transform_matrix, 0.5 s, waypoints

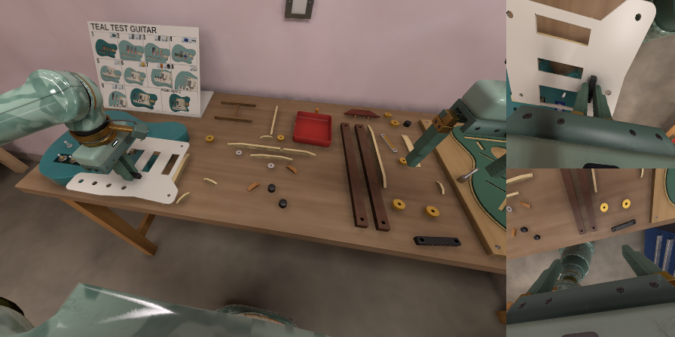R 393 -265 1120, 0 0 -100, 0 -100 0, 110. L 378 364 968, -1 0 -100, -100 0 1, 10. Base. Head 10 52. Camera 143 13 1360, 61 11 -79, 17 -98 0
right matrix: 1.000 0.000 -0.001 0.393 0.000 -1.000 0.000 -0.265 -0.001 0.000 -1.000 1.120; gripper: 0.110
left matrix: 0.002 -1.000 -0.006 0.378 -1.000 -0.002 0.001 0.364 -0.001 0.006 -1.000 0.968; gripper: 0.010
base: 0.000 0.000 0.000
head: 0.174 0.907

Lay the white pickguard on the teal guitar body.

left matrix: 0.012 -1.000 0.002 0.447 -1.000 -0.012 0.001 0.501 0.000 -0.002 -1.000 0.968; gripper: 0.000
head: 0.173 0.908
